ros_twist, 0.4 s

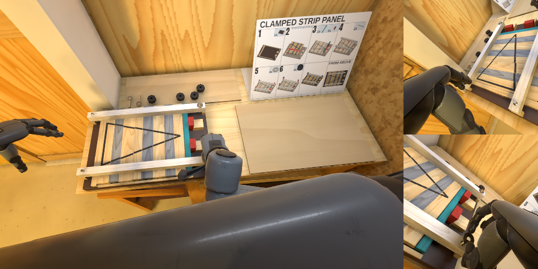R 322 -77 94, 0 1 -100, 99 -14 0, 8, tips 17 28 108, 25 60 109, 6 45 65, -13 42 58. L 400 378 191, 1 0 -100, -78 62 -1, 96, tips 17 13 122, 29 -106 123, 6 -107 125, -18 -107 121. Base. Head -12 63. Camera 112 -13 678, 44 -9 -89, -21 -98 0

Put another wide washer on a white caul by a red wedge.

right_twist: {linear: {x: 0.002, y: -0.002, z: -0.022}, angular: {x: 0.00, y: 0.00, z: 0.00}}
right_gripper: {position: 0.000}
right_thumb: {thumb_x: 0.000, thumb_y: 0.000, thumb_z: 0.000}
right_index: {index_x: 0.000, index_y: 0.000, index_z: 0.000}
right_middle: {middle_x: 0.000, middle_y: 0.000, middle_z: 0.000}
right_ring: {ring_x: 0.000, ring_y: 0.000, ring_z: 0.000}
left_twist: {linear: {x: 0.000, y: 0.000, z: 0.000}, angular: {x: 0.00, y: 0.00, z: 0.00}}
left_gripper: {position: 0.096}
left_thumb: {thumb_x: 0.000, thumb_y: 0.000, thumb_z: 0.000}
left_index: {index_x: 0.000, index_y: 0.000, index_z: 0.000}
left_middle: {middle_x: 0.000, middle_y: 0.000, middle_z: 0.000}
left_ring: {ring_x: 0.000, ring_y: 0.000, ring_z: 0.000}
cmd_vel: {linear: {x: 0.000, y: 0.000}, angular: {z: 0.000}}
head: {pan: 0.00, tilt: 0.00}
